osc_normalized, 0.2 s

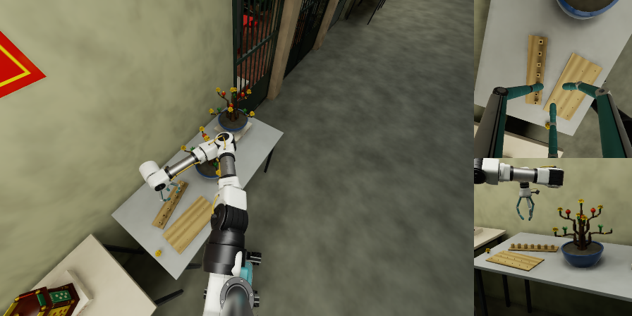R 414 -399 264, 0 -1 -100, -80 60 0, 48, tips 0 -30 200, 26 15 199, -26 15 200. Base. Head -83 58. Camera -19 -81 1255, 6 -52 -85, -99 -12 0

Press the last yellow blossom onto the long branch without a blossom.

[0.054, 0.249, -0.197, -0.001, -0.002, 0.098, 0.46, 0.000, 0.000, 0.000, 0.000, 0.000, 0.000, 0.000, 0.000, 0.000, 0.000, 0.000, 0.000, 0.000, 0.000]
